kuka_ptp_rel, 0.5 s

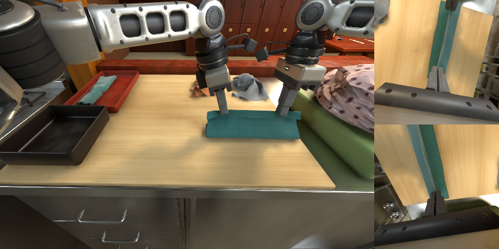R joints 116 44 -111 85 113 -95 -50, 472 -253 76, -12 1 -99, 99 -3 -12, 2. L joints 106 2 -97 66 118 -77 -30, 476 -97 77, -5 -31 -95, -100 3 4, 2. Torso joints 374. Base. Head 0 40. Camera 125 0 315, 77 0 -64, 0 -100 0

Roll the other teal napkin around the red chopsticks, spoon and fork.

R: PTP_REL {A1 -6.28, A2 -8.99, A3 -0.78, A4 -17.83, A5 0.52, A6 -1.05, A7 -8.85}
R: GRIP(3.0)
L: PTP_REL {A1 -5.36, A2 -6.00, A3 0.57, A4 -17.88, A5 0.05, A6 -2.88, A7 -10.97}
L: GRIP(2.9)
